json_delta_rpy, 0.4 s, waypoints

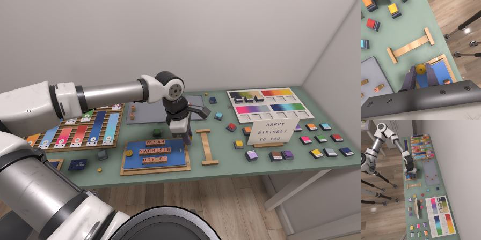R 586 -122 85, -10 -25 -96, -93 36 0, 25. Base. Head -13 48. Camera 247 -17 569, 65 -15 -74, -22 -98 0

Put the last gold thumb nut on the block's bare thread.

{"arm": {"position": {"x": -11.1, "y": 28.2, "z": -9.8}, "rotation": {"roll": 0.3, "pitch": 0.2, "yaw": 8.2}, "grip": 0.11}, "base": {"forward": 0.1, "left": 0.1, "turn_left": 0.0}}
